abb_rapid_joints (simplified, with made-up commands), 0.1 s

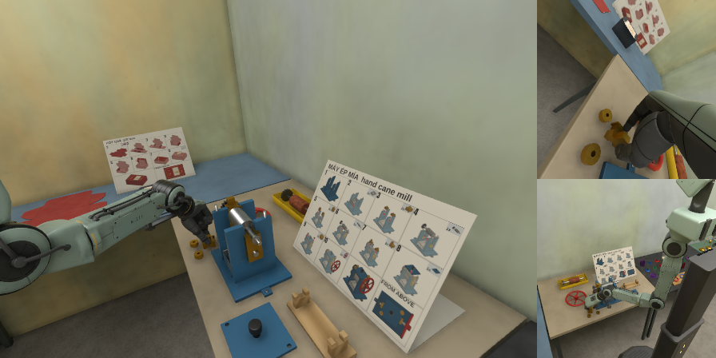R joints -33 -5 90 11 -45 -49, 464 282 45, 32 -12 -94, 34 94 0, 14, tips 19 33 148, 20 80 150, 8 53 89, -13 48 80. Torso joints 825. Base. Camera 261 -510 553, 47 79 -38, 83 -54 -10
MoveAbsJ [-33.4,-4.7,90.3,11.2,-45.4,-48.6], v10, fine, tool0;
g_MoveTo 14.5;
Set_thumb [19.1,32.7,148.5];
Set_index [20.4,79.9,149.9];
Set_middle [8.3,52.6,89.2];
Set_ring [-13.3,48.2,79.5];
Set_torso [825.4];
Set_base [0.0,0.0,0.0];

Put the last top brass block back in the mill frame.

MoveAbsJ [-33.4,-4.7,90.2,11.2,-45.4,-48.6], v10, fine, tool0;
g_MoveTo 7.9;
Set_thumb [19.1,37.5,148.5];
Set_index [20.4,76.0,149.9];
Set_middle [7.4,52.5,89.1];
Set_ring [-13.3,48.2,79.6];
Set_base [-0.1,0.0,0.0];
